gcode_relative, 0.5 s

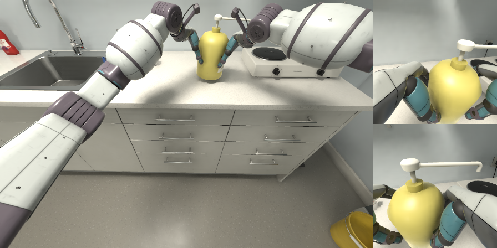R 964 -168 1024, 20 52 -83, 93 -38 -1, 84, tips 7 9 152, 22 119 153, 4 108 154. L 978 -74 1034, 0 -56 -83, -100 0 0, 83, tips 11 -11 153, 22 -119 153, 3 -109 154. Base. Head 0 46. Camera 241 0 1315, 69 0 -72, 0 -100 0

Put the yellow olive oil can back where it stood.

T1 G91 G1 X-20.8 Y-34.9 Z-16.9 A0.0 B0.0 C0.0 S69.2
T1 M100 (thumb) -1.1 2.5 -1.3
T1 M100 (index) -1.7 -0.4 -0.5
T1 M100 (middle) -0.2 -0.1 -0.1
T2 G91 G1 X-21.0 Y-34.9 Z-17.3 A0.0 B0.0 C0.0 S67.5
T2 M100 (thumb) -1.1 2.9 0.3
T2 M100 (index) -1.6 -3.5 0.0
T2 M100 (middle) -0.2 -1.1 0.2
